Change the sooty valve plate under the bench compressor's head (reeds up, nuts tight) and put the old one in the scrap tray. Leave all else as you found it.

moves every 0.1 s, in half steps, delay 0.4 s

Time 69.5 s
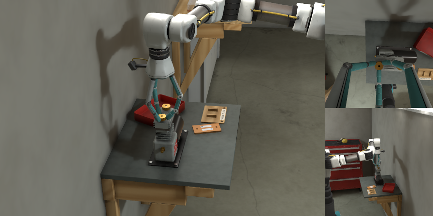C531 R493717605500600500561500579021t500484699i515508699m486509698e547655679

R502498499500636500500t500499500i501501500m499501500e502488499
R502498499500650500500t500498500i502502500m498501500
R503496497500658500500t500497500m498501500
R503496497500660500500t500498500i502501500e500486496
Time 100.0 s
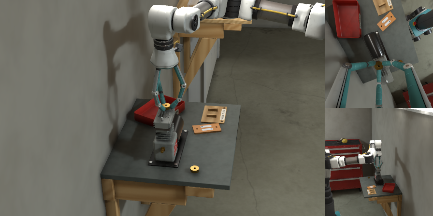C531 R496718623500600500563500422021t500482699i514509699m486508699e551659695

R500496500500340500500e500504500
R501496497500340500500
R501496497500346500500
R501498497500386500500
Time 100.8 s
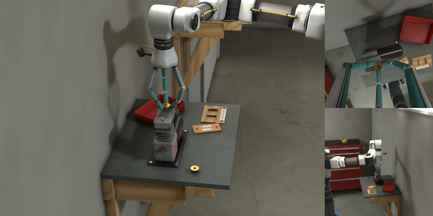C531 R496717623500600500571500570021t500483699i513509699m486508699e550662695

R501496497500500500500t500508498i489489495m512493496
R501496497500502500500t500507498i491492496m509495496
R500496496500512500500t500502499i497497499m503498499
R500496496500528500500t500499500i501500500m499500500
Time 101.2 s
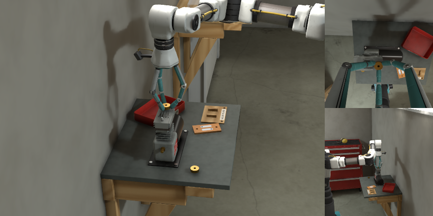C531 R496717623500600500562500579021t500482699i513509699m486508699e550662695

R501496497500566500500t500498500i501501500m499501500e500494500
R501496497500604500500t500498500i502501500m498500500
R503498497500636500500t500497500i502501500m498500500
R503498497500650500500t500498500i502501500m498500500e500494500
R504498499500658500500i503501500m498502500
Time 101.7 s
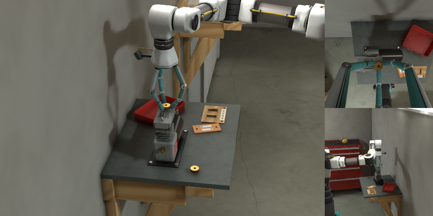C531 R496717623500600500571500570025t500481699i515510699m484510699e550662695

R502498499500660500500m498501500e504488505
R504498499500660500500i502501500
R502498499500660500500t500499501
R503496497500660500500i501500500m499501500e503488501
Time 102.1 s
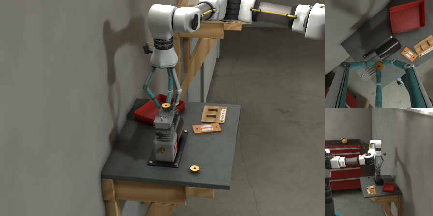C531 R495717623500600500600500503030t500478699i518511699m482511699e551661695

R501498497500660500500
R501496497500660500500
R504498499500660500500e499490498
R504498499500662500500
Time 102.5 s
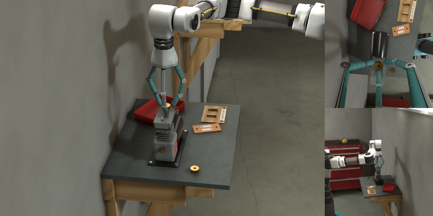C531 R496717623500600500568500427033t500477700i520512699m480511699e551659695

R504498499500662500500
R501498497500662500500e502488499
R501496497500660500500
R501496497500660500500
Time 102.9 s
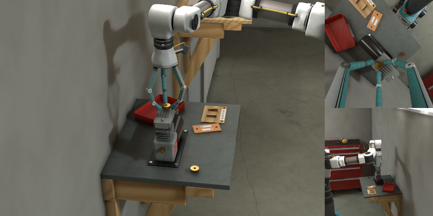C531 R496717623500600500489500401034t500477700i520511699m480512699e551657695

R504498499500660500500e503486501
R502498499500660500500
R502498499500660500500
R501496497500660500500e505484502
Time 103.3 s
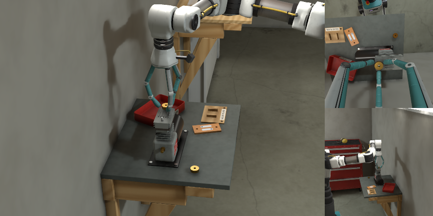C531 R496717623500600500418500443034t500477700i520511699m480512699e551655695

R503498497500662500500
R503498497501662502500
R503498497501662502500e504480499
R501498497501660502500
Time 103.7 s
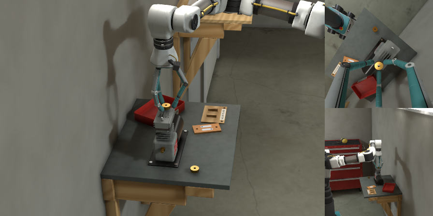C531 R496717623500600500403500525034t500477700i520511699m480512699e552653695

R502496499500652500500
R502498499500612500500
R502498499500566500500
hold
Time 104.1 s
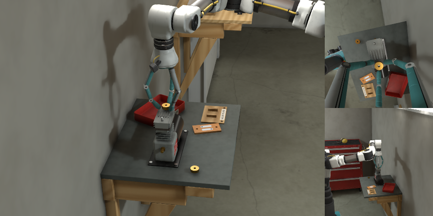C531 R496717623500600500456500590034t500477700i520511699m480512699e553649695

R503498497
hold
hold
R501498497500498500500t500503500i498499500m502499500
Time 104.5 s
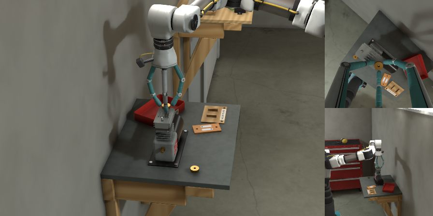C531 R496717623500600500503500600034t500477700i520511699m480512699e553648695

R502498499500494500500t500505500i496498500m504498500
R502498499500490500500t500505500i496498500m504498500
R502498499500480500500t500503500i497498500m504498500
R504498499500442500500t500504499i496497499m504497499e498508501
R503498497500400500500t500508497i491495497m509495497
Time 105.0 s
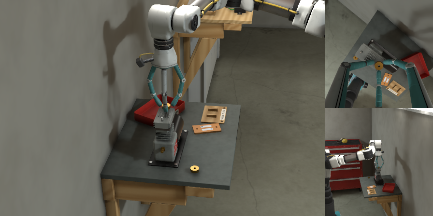C531 R496717623500600500503500600031t500479700i519511699m481511699e553648695

R503498497500364500500t500512496i487492495m513493495e499512503
R503498497500348500500
R502496499500342500500t500510497i489491495
R502496499500340500500i489490495
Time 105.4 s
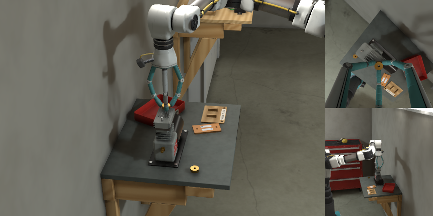C531 R496717623500600500487500599023t500482700i515509699m484509699e553649695

R502496499500340500500e497522503
R502496499500338500500
R502496499500338500500e499514503
R502496499500338500500
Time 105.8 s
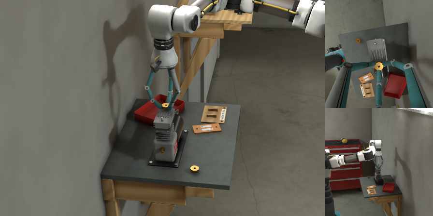C531 R496717623500600500420500560021t500484699i514510699m485509699e552652695

R502496499500340500500
R501496497500340500500e497516499
R501498497500340500500
R501496497501338502500
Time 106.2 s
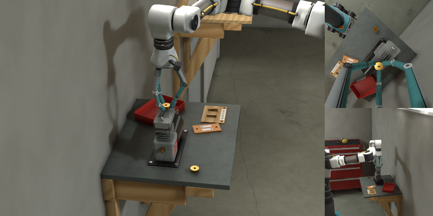C531 R496717623500600500402500479021t500484699i514509699m486509699e552654695

R504496499501338502500e498510501
R502496499501338502500
R502496499500338500500
R501496497502338499500
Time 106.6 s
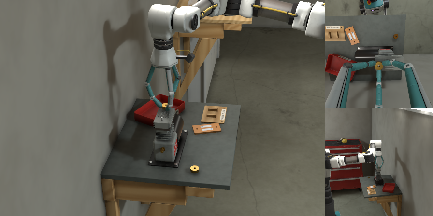C531 R496717623500600500452500412021t500484699i514509699m486509699e551657695

R501498497502338499500e499512498
R503498497501340502500i489489495m511493496
R504496499501340502500
R502496499500340500500e501510502
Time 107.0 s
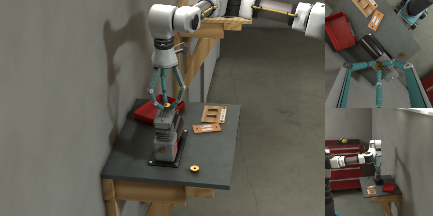C531 R496717623500600500535500406021t500484699i514509699m486509699e551659695

R502496499500338500500
R501496497500338500500
R501498497500338500500e497512497
R501496497501346502500
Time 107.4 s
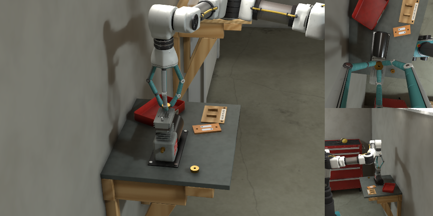C531 R496717623500600500594500465021t500484699i514509699m486509699e551660695

R501496497501386502500
hold
R502496499500472500500
hold
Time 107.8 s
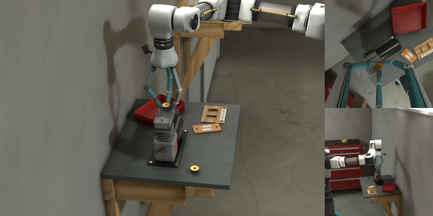C531 R496717623500600500587500549021t500484699i514509699m486509699e550662695

hold
hold
R503498497500510500500t500507498i492492497m508494497
R503498497500528500500t500502499i497497499m503498499
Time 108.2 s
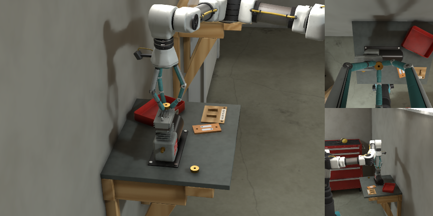C531 R496717623500600500562500578021t500484699i514509699m486509699e550662695

R503498497500566500500t500499500i501500500m499500500e499492498
R501498497500604500500t500499500i501501500m499501500
R501496497500636500500t500499500i501502500m498500500
R502498499500652500500t500498500i501502500m498500500
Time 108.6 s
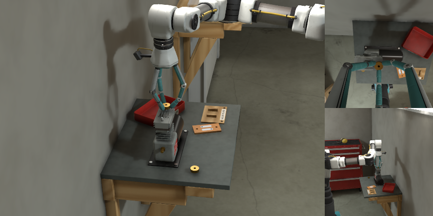C531 R496717623500600500564500577021t500483699i514509699m485509699e550662695

R504498499500658500500t500497500i502502500m497501500e503488503
R504498499502660499500m498501500
R503498497502660499500t500498500i502501500
R503498497500660500500m499500500
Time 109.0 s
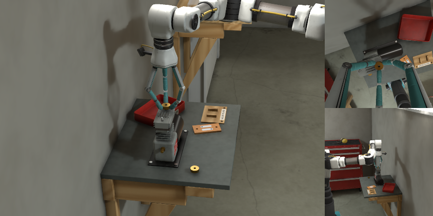C531 R495717623500600500594500534026t500481699i517510699m484510699e551661695

R501498497500660500500t500499500i501500500e500494500
R502498499500660500500t500499500i501500500
R502496499500660500500m499501500e503486503
R501496497500660500500
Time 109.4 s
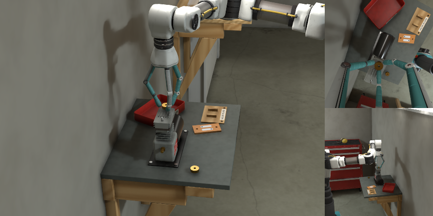C531 R496717623500600500588500452031t500478699i519512699m481511699e551659695

R501496497500662500500
R503498497500662500500e503488501
R503498497500662500500
R502498499500660500500
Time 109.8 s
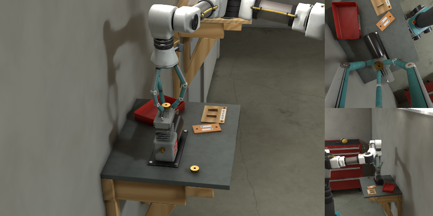C531 R496717623500600500521500402034t500477699i520512699m480512699e551657695

R502496499500660500500e503488501
R502498499500660500500
R504498499500660500500
R503498497500660500500e505484502
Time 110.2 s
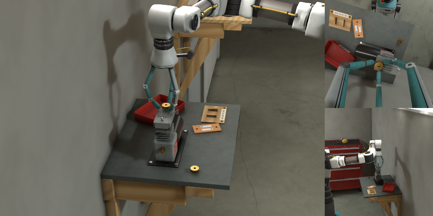C531 R496717623500600500440500420034t500477699i520512699m480512699e551655695

R503498497500660500500
R501498497500662500500
R503498497500662500500e504482500
R502498499500662500500
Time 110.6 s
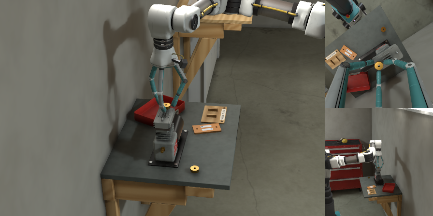C531 R496717623500600500400500493034t500477699i520512699m480512699e552654695

R502496499501660502500
R502496499501652502500
R501498497500612500500
R503498497500566500500
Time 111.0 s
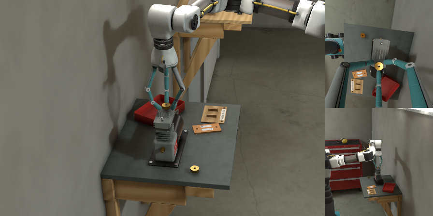C531 R496717623500600500430500571034t500477699i520512699m480512699e552650695

hold
hold
hold
hold
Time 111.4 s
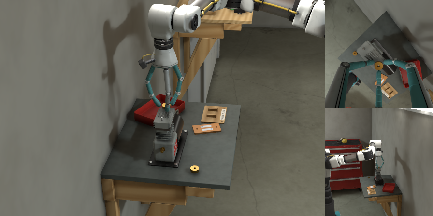C531 R495717623500600500497500600034t500477699i520512699m480512699e553649695

R501498497500498500500t500502500i498499500m501499500
R501498497500494500500t500504500i496498500m503498500e499498498
R501498497500490500500t500504500i496498500e499500498
R502498499500480500500t500504500i496498500m503498500e500500500
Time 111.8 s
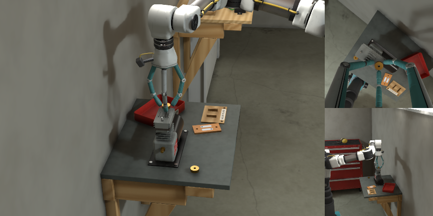C531 R496717623500600500504500600034t500477699i520512699m480512699e553649695

R502496499501442502500i498498500m503498500
R504498499501400502500t500503499i496497499m504497499
R502498499500364500500t500507498i491494497m509495497e498520505
R501498497500348500500
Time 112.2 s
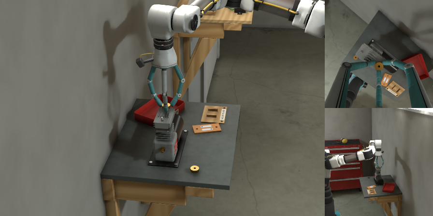C531 R495717623500600500499500600025t500482699i516510699m483510699e553648695

R502496499500342500500i492493497m507497498
R504496499500340500500i493493497e496520501
R504498499500340500500
R504498499500338500500t500506498
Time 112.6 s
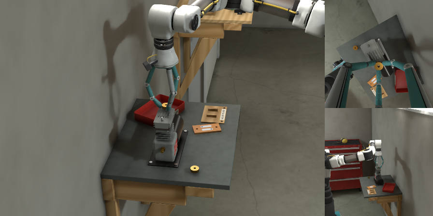C531 R495717623500600500443500582022t500483699i514510699m485508699e552650695

R504498499501338502500e495516498
R502498499503338501500
R502496499501338502500
R501498497502340499500e496514495
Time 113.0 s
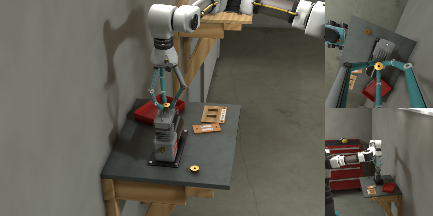C531 R496717623500600500401500511022t500483699i514510699m485509699e552653696

R502498499500340500500
R502498499502340499500
R502498499500338500500e497514499
R502496499500338500500i493492497m506496498
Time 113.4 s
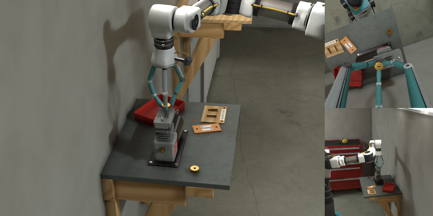C531 R496717623500600500427500432022t500483699i515510699m485509699e551656696

R502496499501338502500
R502498499501340502500e497512499
R501498497501340502500
R501498497500338500500i492492496
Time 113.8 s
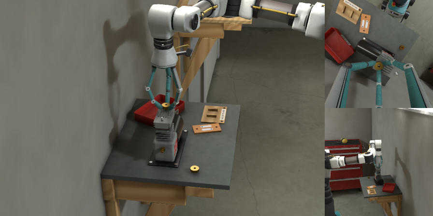C531 R496717623500600500504500400022t500483699i515510699m485509699e551658695

R501498497500338500500t500507498i490491496m507494497e496512495
R501498497500338500500t500508497i489491495m509493496
R502496499501340502500t500509497i488491495
R502496499501340502500e500506500
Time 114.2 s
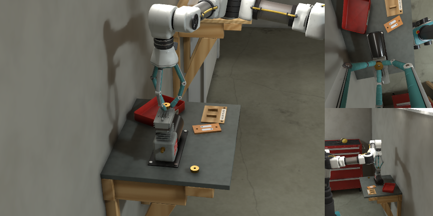C531 R496717623500600500578500437022t500483699i515509699m486509699e551660695

R502496499501340502500m508492497
R501496497501346502500
R501488497500386500500
R501478497500432500500
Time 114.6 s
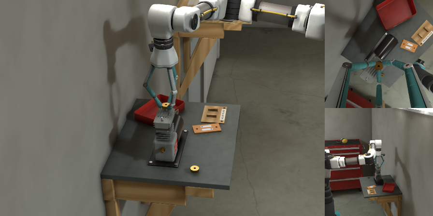C531 R496717623500600500598500518021t500483698i514509699m486509698e551661695

R501472497
R503472497t500506499i494493497m505496498
R503480497
hold
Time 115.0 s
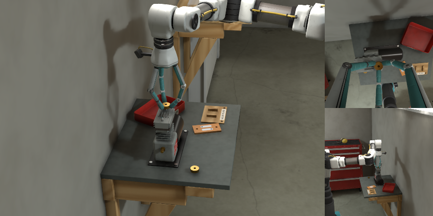C531 R495716623500600500565500576021t500483698i514509699m485508699e550662695

hold
hold
hold
R510482492501500502500
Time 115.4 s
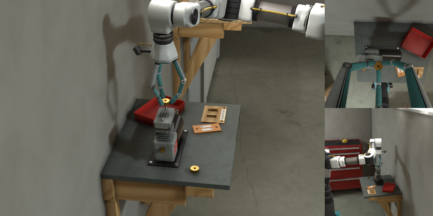C531 R495713623500600500562500579022t500482699i515508699m485508698e550660694

R519470484500500504500
R547462462496502517500e511482522
R576466442489504528500e517484538
R602480421484506541500e522498550
R620498410479506545500
R624522404478506537500t500507498i493495498m504495499
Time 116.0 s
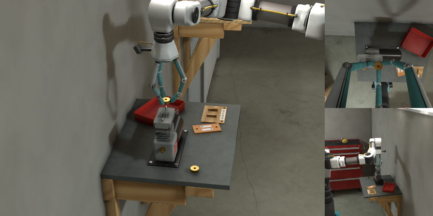C531 R497710622499600500562501579022t500482699i515508699m485508698e551659695

R618546407479506523500
R604572414484506508500
R590596422490506495500
R571616434500506483500
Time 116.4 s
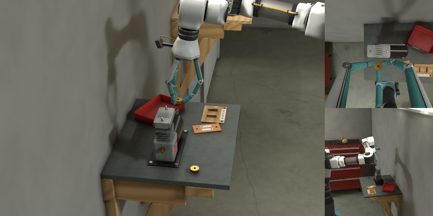C531 R510708610478597492562520576022t500482699i515508699m485508698e553659701

R552630445508506471500t500508497i493493497m506496497
R533638459517506461500i494494498m505496498
R521640470522508457500t500507498
R512630480520506464500i494494497
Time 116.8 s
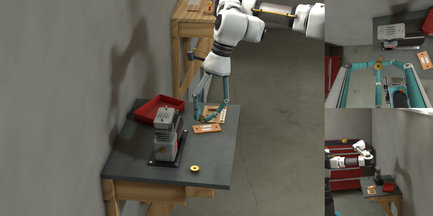C531 R525719597472595485563530572022t500482699i514508699m484507699e551667696

R508616488515504473500e491550454
R504592494509502486500
R503570497
R501548497
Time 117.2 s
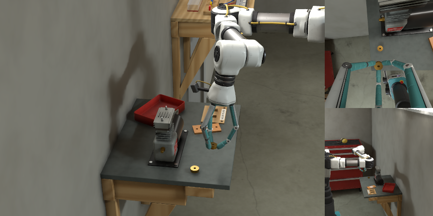C531 R532740591491599494570511571022t500482699i515508699m485508699e547677685

R504532499
R504518499500500500500
hold
hold
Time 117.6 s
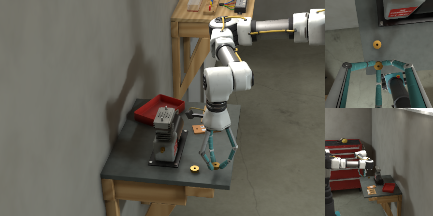C531 R533755591500600500571500570022t500482699i514508699m485508699e547682681

hold
hold
hold
R501500497
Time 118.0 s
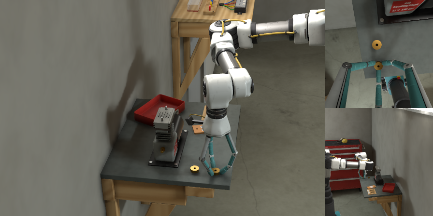C531 R533759591500600500571500570022t500482699i514508699m485508699e547684681

R500500500
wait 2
Rt500506499i496495499m503497499
R501498497t500502500i499498500m501499500
R501496497t500499500i501500500m499500500
R501492497t500499500i501501500m499501500
R501478497t500498500i501501500m498501500
R503456497t500498500i502501500m498501500
R502422499497506508500t500494500i505503500m495503500
R503392501489516515500t500489500i510506500m490506500
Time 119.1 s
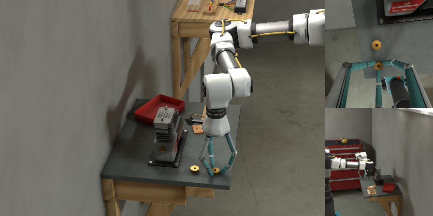C531 R533759591500600500571500570024t500481699i516509699m484508699e547684682

R499368509480532527500t500485500i514508500m486508500
R495354515471546535500t500483500i516509500m485509500
R485348523469556536500t500483500i516509500m485509500
R470350529469560529500t500488500i512507500m489507500
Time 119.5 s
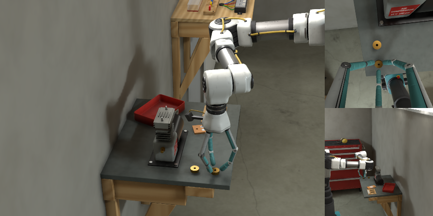C531 R533752591498600499572502569034t500476699i520512699m480511699e547679683

R449360539475562518500
R428376547481562505500
R405400559492562490500
R387426568501562474500e503448497
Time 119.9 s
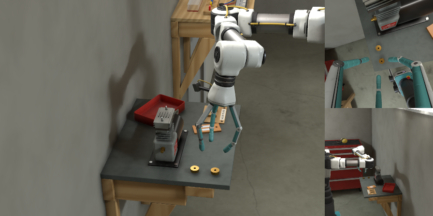C531 R530729592480597487584524549079t500453699i539523699m460522699e549671693

R374460573510560460500
R373490571513556452500
R396530558513546456500
R424560542510532466500
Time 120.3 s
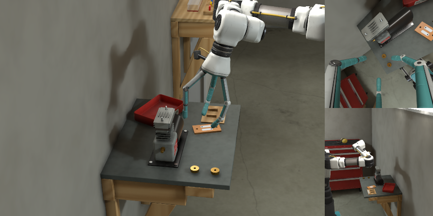C531 R518711600472595486594530516087t500450699i544525699m457525699e551663697

R458574525507518480500
R481570512
R495556504
R500540500
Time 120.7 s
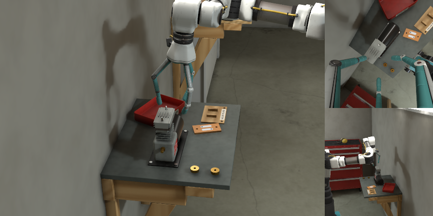C531 R501710611494600497599506489087t500450699i544525699m457525699e549661690

R502524499
hold
hold
hold
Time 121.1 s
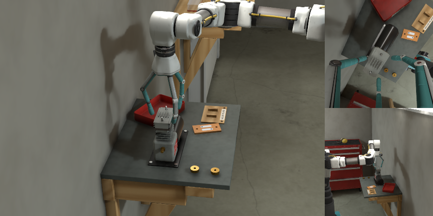C531 R497721614501600500599499483087t500450699i544525699m457525699e548666689

hold
Rt500506500i495497500m505497500
Rt500511500i490494500m510495500
Rt500512500i490494500m511494500
